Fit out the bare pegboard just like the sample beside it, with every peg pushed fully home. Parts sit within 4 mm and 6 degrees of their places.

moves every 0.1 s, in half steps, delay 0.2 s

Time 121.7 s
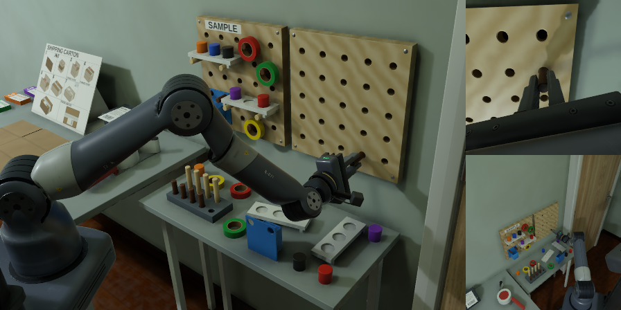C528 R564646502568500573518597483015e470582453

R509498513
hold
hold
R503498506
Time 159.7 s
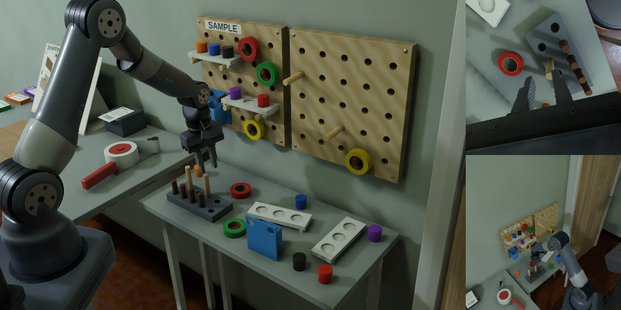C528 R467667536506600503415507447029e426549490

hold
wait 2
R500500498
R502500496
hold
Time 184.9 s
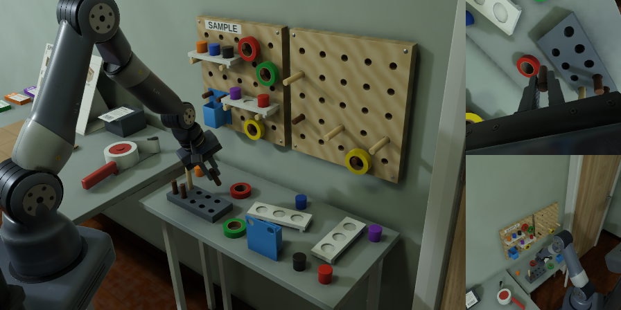C528 R473669531531592525415538464015e424545485

R557470495530510478500
R559468493530508478500
R561466489530508478500
R563466487530510480500
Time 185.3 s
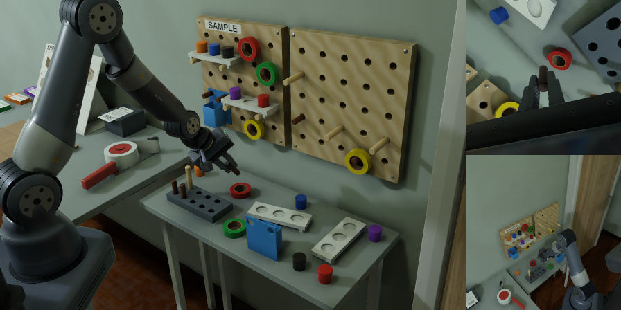C528 R486663530547578542421558481015e427544480

R565462485530508482500
R568458483532504483500
R568458483534502483500
R568458483533502485500
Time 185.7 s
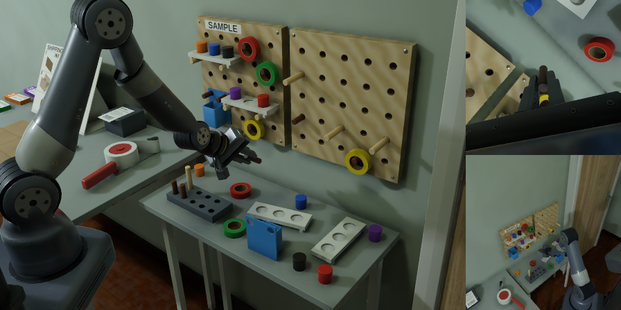C528 R500655528559559555429571501015e433545476

R568458481533502487500
R568456478533500487500
R570454476535500485500
R566454477533500485500
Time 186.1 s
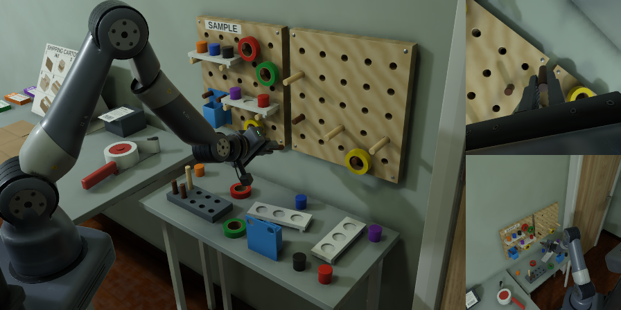C528 R514647525565540565436575518015e441549470

R566454477533500485500
R560458477531500487500
R546468482525500490500
R531476487517500493500
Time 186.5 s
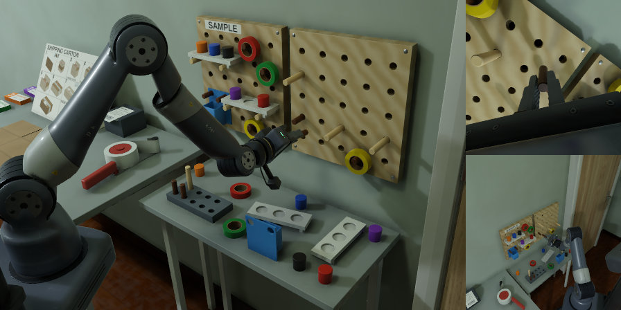C528 R529637520568514572444574537015e450555465

R515486493508500495500
hold
R500498500
hold
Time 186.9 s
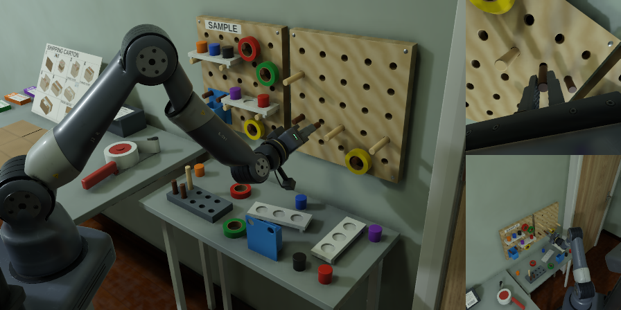C528 R537632517568501574448571547015e455560463

R500498502
R505498510502500502500
R512498519
R516498519
R516498519
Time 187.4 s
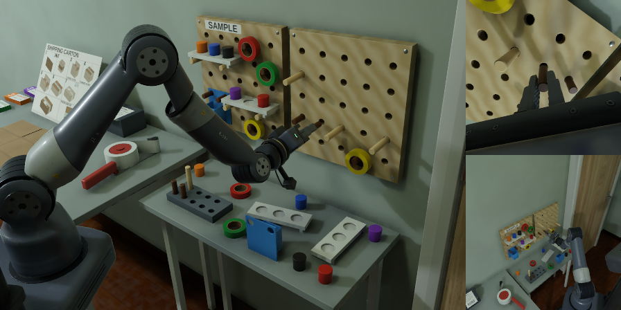C528 R538632518568500573448571548015e455560463

R516498519
R516498519
R516498519
R516498519
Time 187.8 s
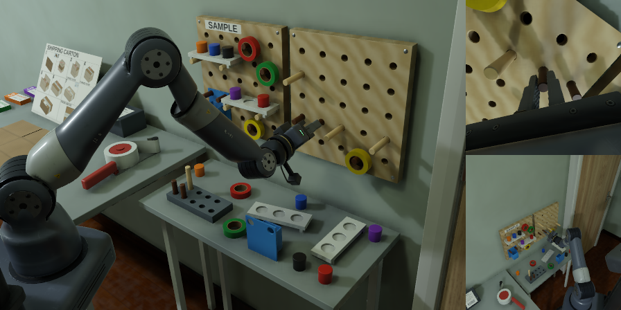C528 R542631522568501573448570548015e456562466

R511498513
hold
R509498511
hold
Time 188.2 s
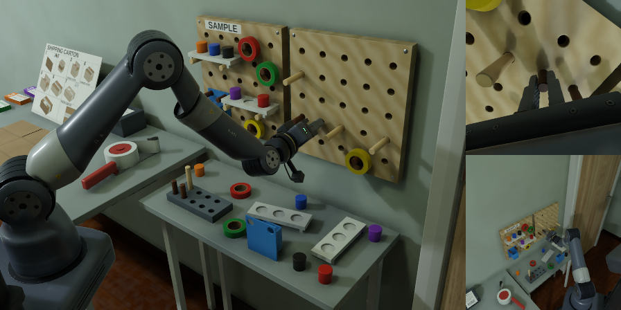C528 R543632524568501573448570548015e457564467

hold
R505498506
R502498502500500500511
R500498500
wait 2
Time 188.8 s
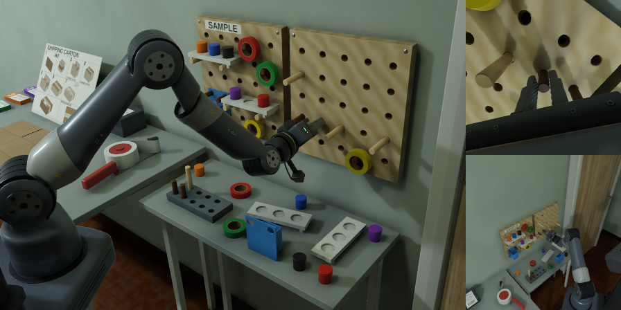C528 R544631525568501573447570548025e457563467

R496498498
R483498485
R472500472
R469502467498502504500
R471506467495506508500
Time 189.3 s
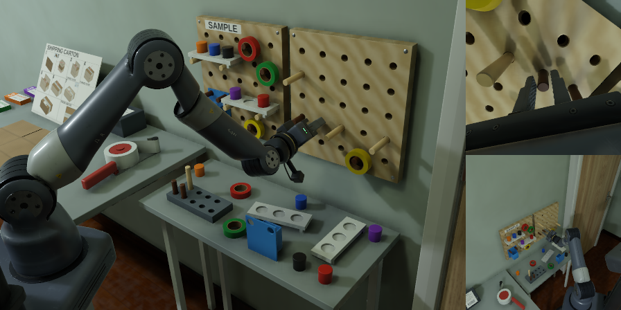C528 R542632523568501573447570548026e456563466

R476516474489510513500
R484526481482514521500
R483528483480516524500
R483532483480518524500
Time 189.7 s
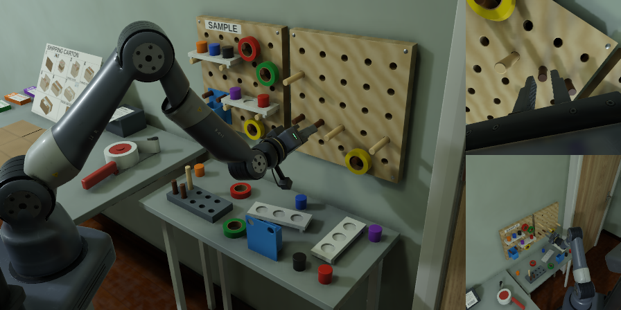C528 R537633517570506571446569548026e453558463

R486532481480518524500
R486532481480516526500
R486530481480516526500
R486530479480516526540
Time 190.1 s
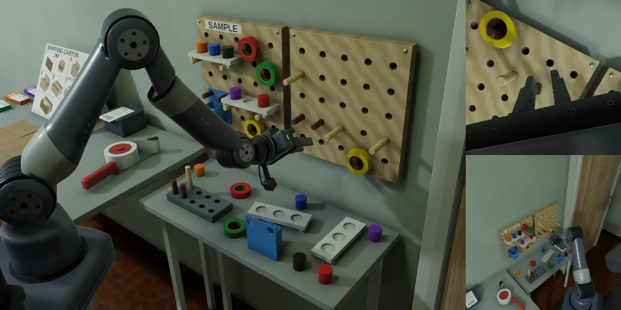C528 R533641512575532557439566544026e446551465

R484530479480516526540
R484530479482516527540
R482530478482514527534
R482530478480514528500
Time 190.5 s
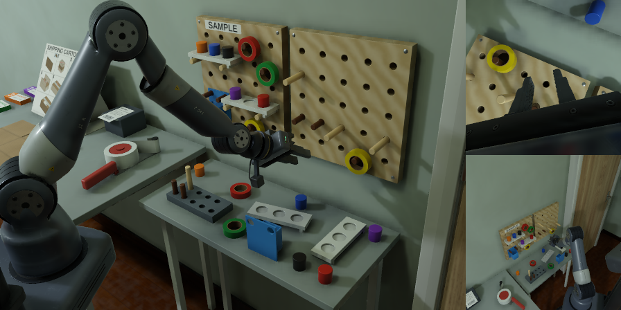C528 R530648508573555542431559542038e442548466

R482528478480514528500
R480528478480514526500
R480528476480514526500
R480526474480516528500
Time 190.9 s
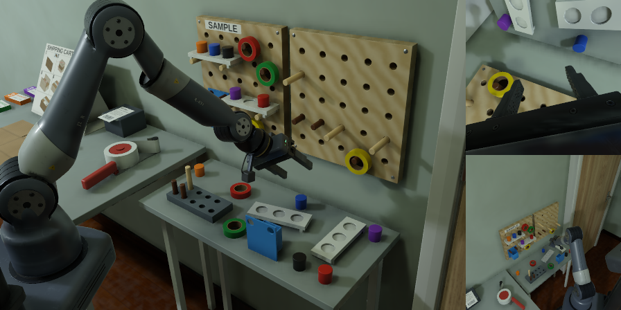C528 R526655503563574525424551542072e440547468

R480524474480516528500
R478524476480514528500
R476524478482512529500
R476524478482514529500
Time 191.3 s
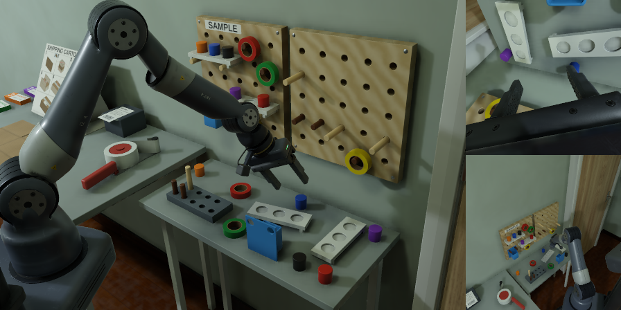C528 R522661498547588505420541543072e441549470

R476524476482514529500
R476522476483514531500
R476520476484512529500
R476520476484512529500
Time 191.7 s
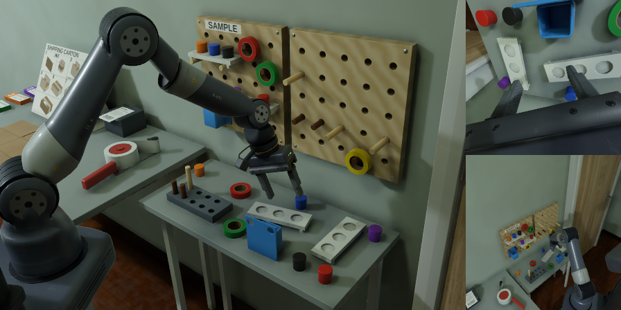C528 R517666493527596488417529547072e445554473

R478518478482514529500
R478518476482514529500
R474518478484514529500
R474518478483514531500
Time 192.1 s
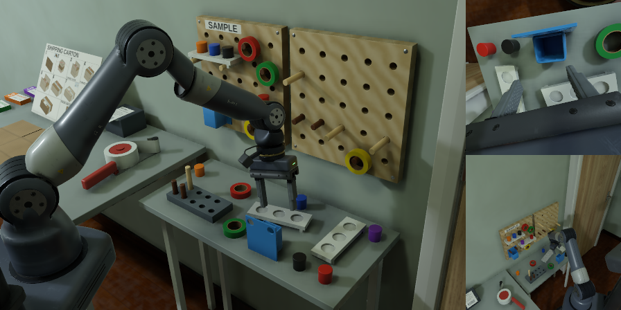C528 R512671488503597474416517552072e451561475

R476516478481512531500
R476514478484512527500
R477512482486510523500
R483510485488508519500
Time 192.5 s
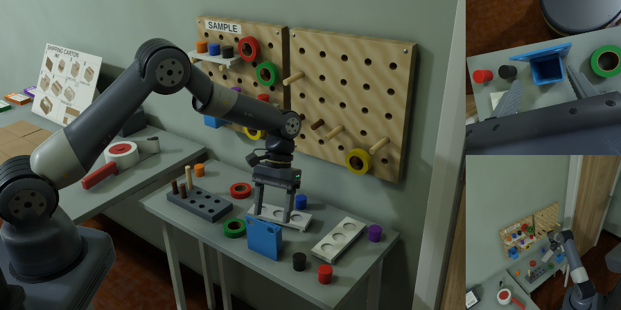C528 R508674484481591464419507558072e458572477

hold
R496500498498502502500
hold
hold
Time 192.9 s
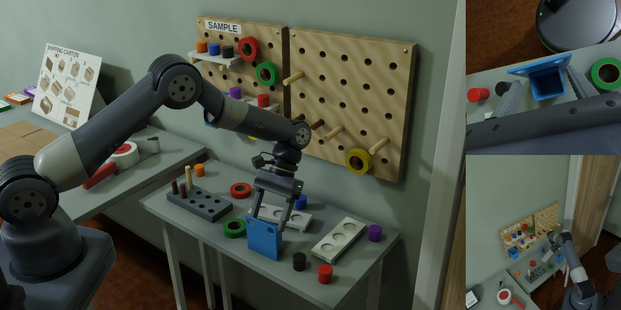C528 R504677480465583457423500563072e462579478

R500514500502500500500
R502532502
R500544502
R498548502
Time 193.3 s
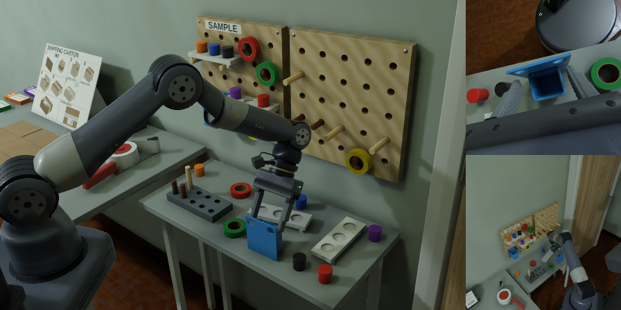C528 R504678480464583457423500564072e463580478

R498544500
R498534500
R500518500
R500504500
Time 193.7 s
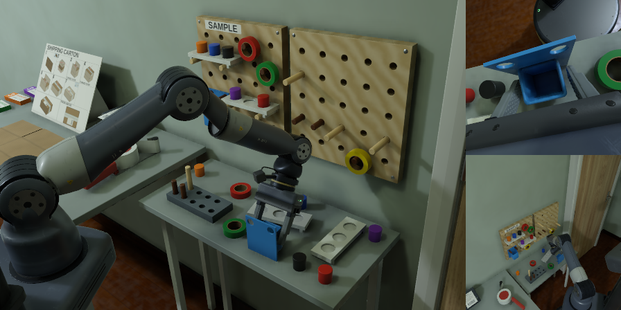C528 R504688481464583457423499564072e465587479

hold
hold
hold
hold
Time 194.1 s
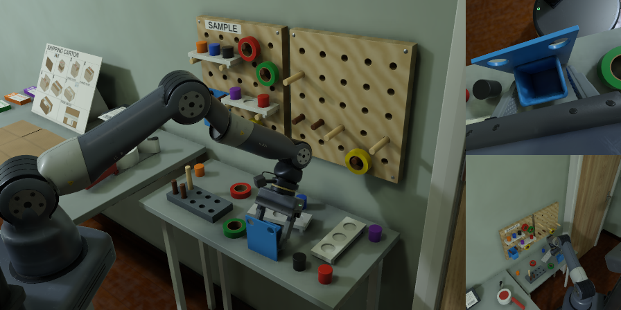C528 R504690481464583457423499564072e466589480

hold
R498498500
hold
hold
R498498500500500500460
R498498500500500500460
R498500500500500500460
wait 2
R498498500500500500460
R498498500500500500460
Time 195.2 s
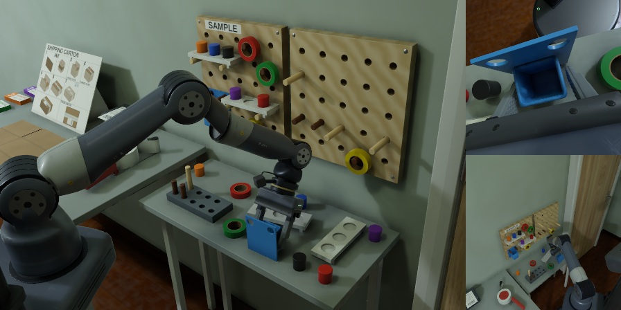C528 R504690481464583457423499564065e466589480

R498498498500500500490
R498490500500502498490
R496476500500506498490
R492468503502514496500
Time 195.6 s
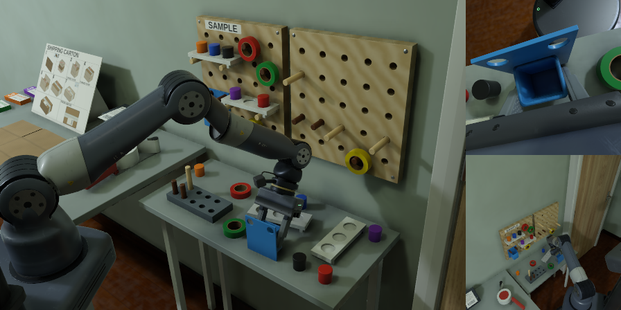C528 R504690481464583457423499564056e466589480

R485472507502524494500
R483476509502532494500
R483478511502536494500
R487478513503538492500
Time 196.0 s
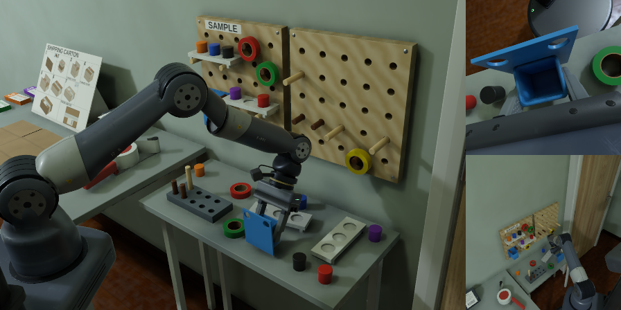C528 R503685482462584462430501572056e464583478

R489482513502538494500
R493482513502538496500
R495484514502538496500
R497482516502538496500
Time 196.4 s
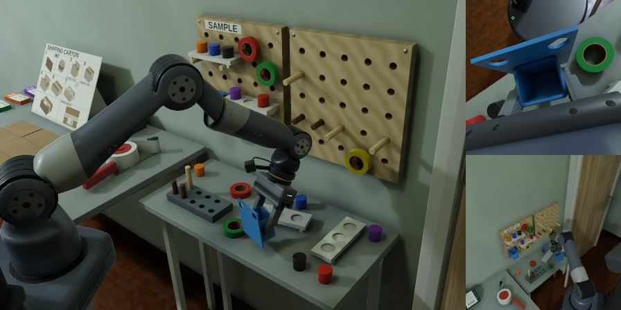C528 R500681485458587475453503588056e463578475

R501482516502538496500
R505484516502538496500
R506484519502538498500
R508482519502538498500
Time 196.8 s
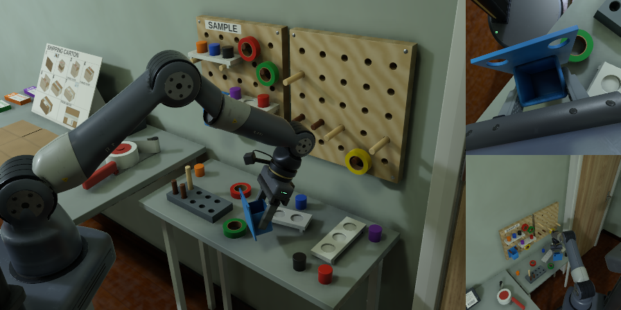C528 R499678488455588487477502597056e463575472

R511482517502538498500
R511482517502538498500
R510484519502538500500
R510484519502536500500
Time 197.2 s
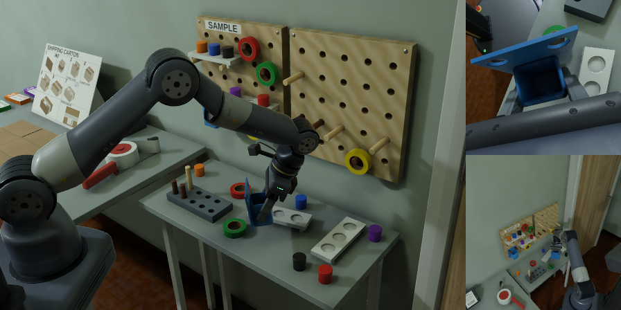C528 R502674492455589504510501599056e463573469

R511482517502538498500
R511482517502538498500
R511482517502538498500
R513482517502538498500
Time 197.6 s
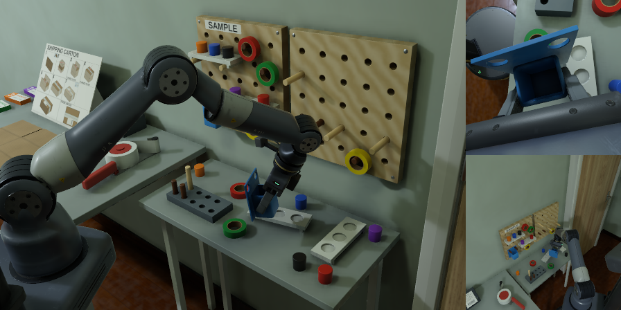C528 R504671496459589517539500592056e462571467

R513482517504538498500
R513482517504538498500
R513482517502538500500
R515482517502538500500
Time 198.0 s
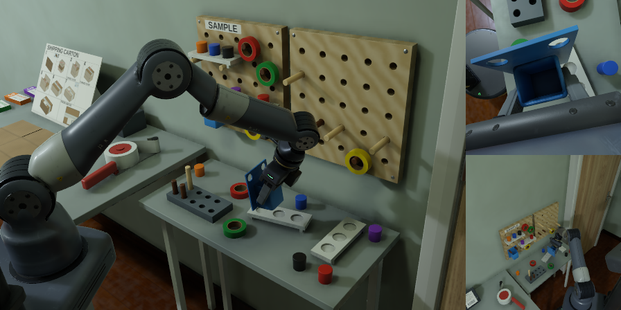C528 R507667500467589530564498577056e460567465

R515482517502538498500
R515480515502538498500
R515482515502538500500
R517482517504538500500
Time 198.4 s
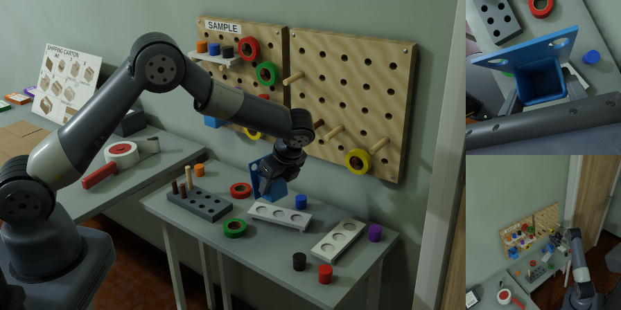C528 R511664504477589540584497555056e457563463

R515482517504538500500
R515480515502538500500
R515480513502538500500
R515482513504536498500
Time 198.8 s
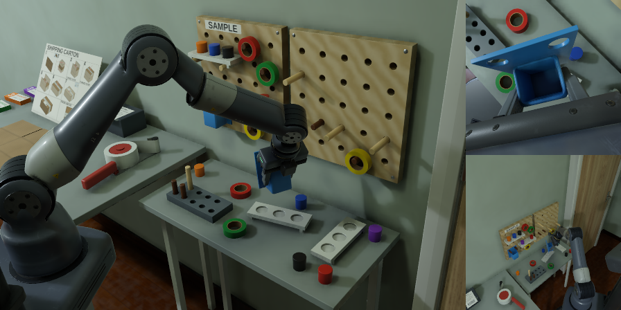C528 R514660508490588546596496528056e455560463

R515480513504538498500
R515480515502538500500
R515482513502538500500
R517484511504538498500
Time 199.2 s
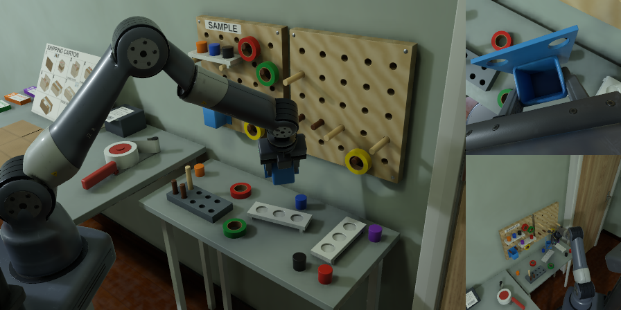C528 R518656511504587549600496499056e451555463

R517482511504538498500
R515482513504536500500
R515482513506538500500
R517482513506538498500
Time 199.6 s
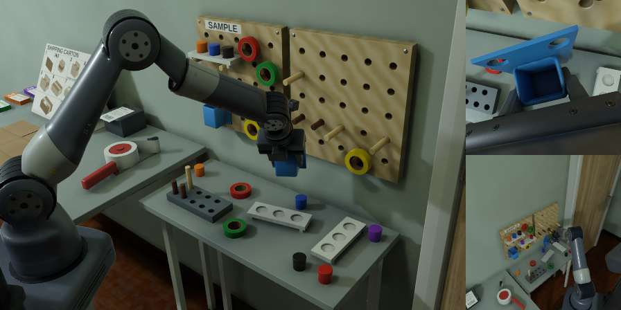C528 R522653514518586548595496470056e447552465

R517482513506538498500
R515484511504534498500
R513486511504528498500
R509490509504520500500
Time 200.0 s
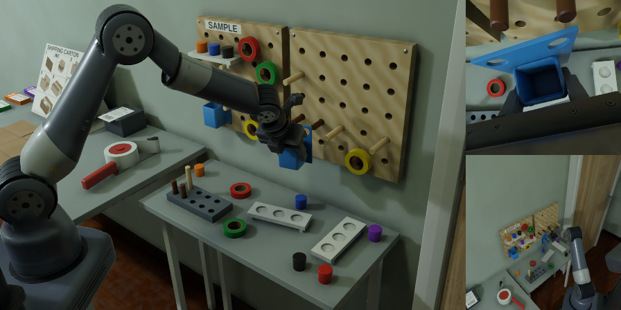C528 R526649517532584544583498444056e444550467

R504494502
hold
hold
R500502502
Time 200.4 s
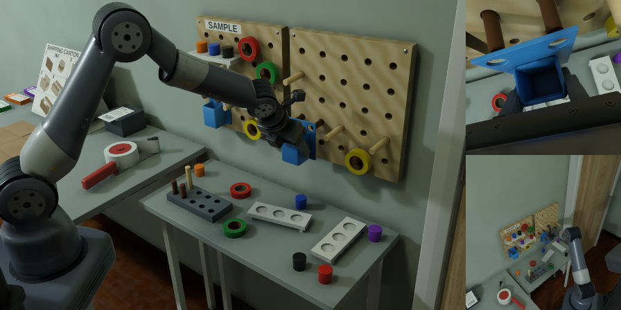C528 R528648519538583541573500432056e443550468

R503504506
R505502508
R507498509
R511498513
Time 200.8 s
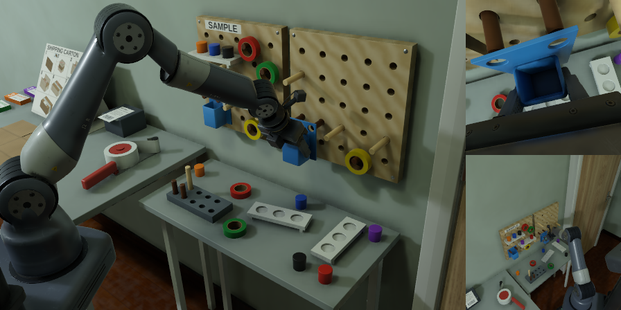C528 R529648520538583541574500432056e443550469

R517500517
R520498522
R520498522
R518500522
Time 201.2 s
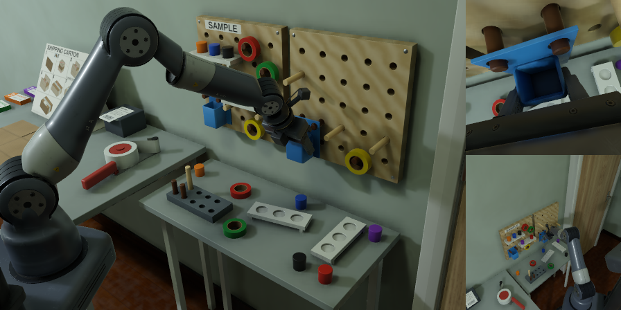C528 R532648523538583541574500432056e445553471

R517502517
R509502511
hold
R498500500500500500500
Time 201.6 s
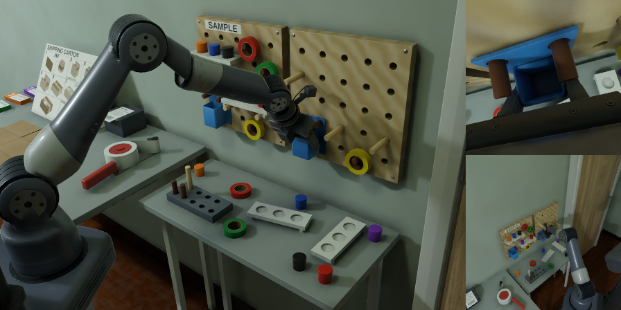C528 R536649528538583541574500432056e448557473

hold
R498500500500500500510
R498500500500500500508
hold
hold
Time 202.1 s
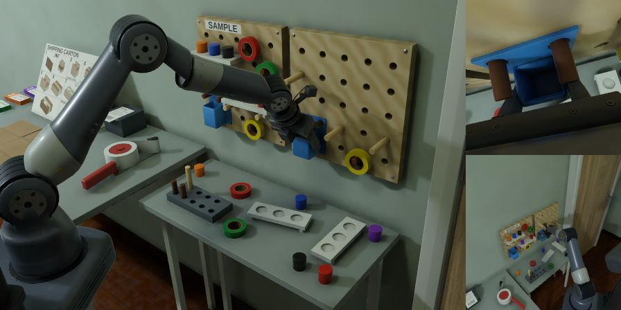C528 R536649528538583541573500432062e448557473

R498494498
R491480489
R482462480
R476450476
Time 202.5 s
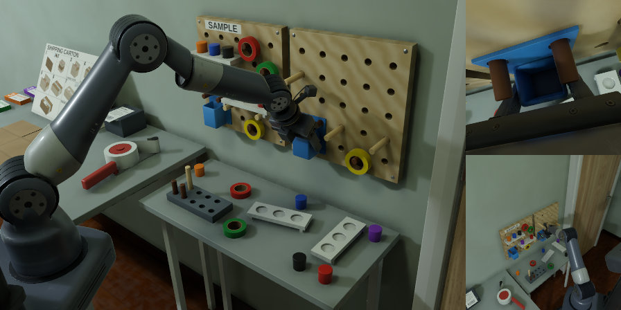C528 R536649528538583541573500432064e448557473

R474450470502502500500
R475466460506510497500
R478488452513518493500
R486510447515524491500
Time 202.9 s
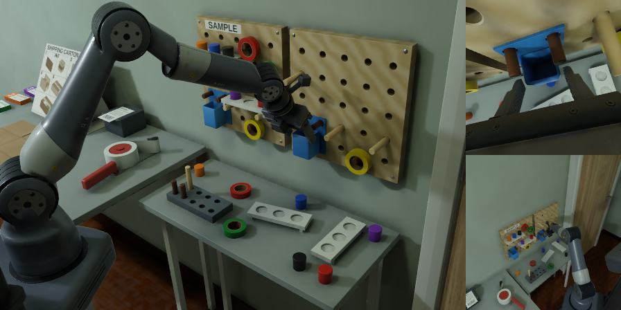C528 R531639522539582542572501431064e442550469

R497528442513530489500
R505542444509536489500
R512546453505536488530
R515550459503536488500
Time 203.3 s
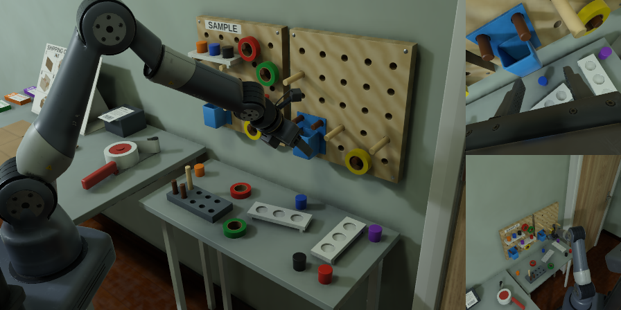C528 R529642509553575540557503418064e438544464

R515554461501536488500
R515554465501536488500
R517552467501536486500
R519548469501536486500
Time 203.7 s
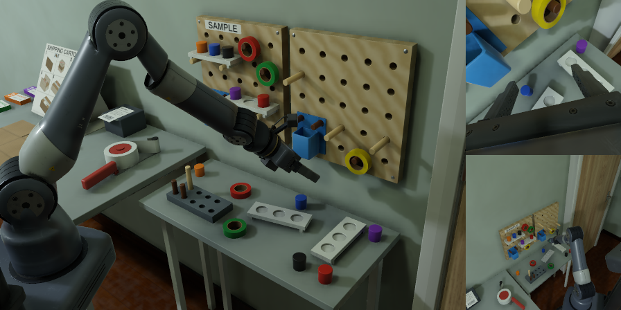C528 R533654500569569524532501405091e442548466

R521546468503536490500
R522542472503536492500
R522542474502538496500
R522540476500538498500
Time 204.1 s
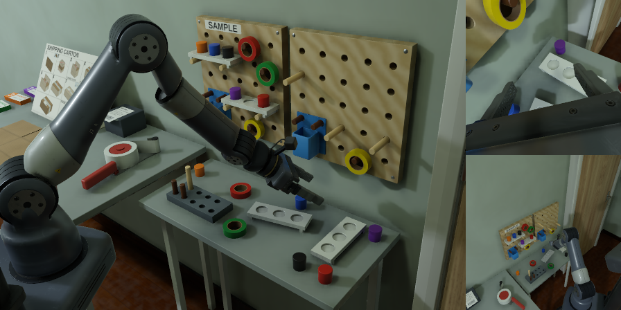C528 R538664494578562505505501400094e449556472

R522536476500538500500
R520536478500538502500
R520534478500538502500
R520532480500538502500
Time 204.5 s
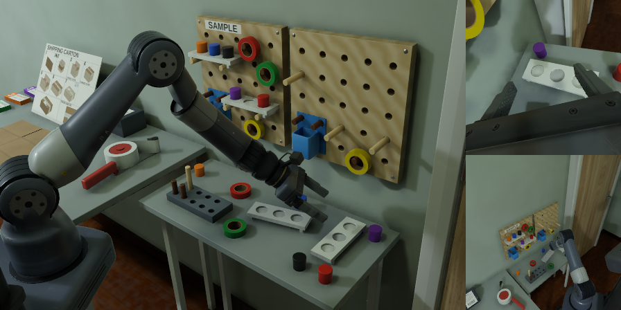C528 R543673488577562482476502403094e455566477

R520534480500538502500
R518534479502538502500
R516532479502538502500
R513526483500530502500
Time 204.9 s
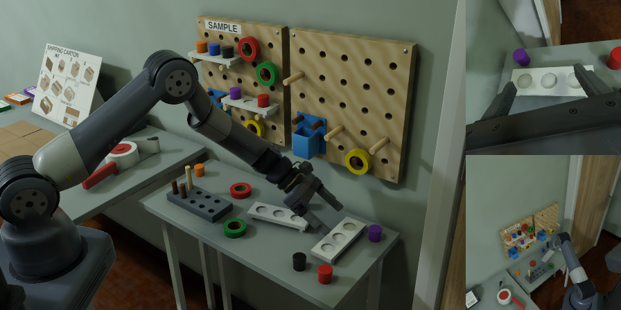C528 R547680484569563463453501412094e460578482

R509518489500522502500
R504508494500512500500
R500500498500504500500
hold
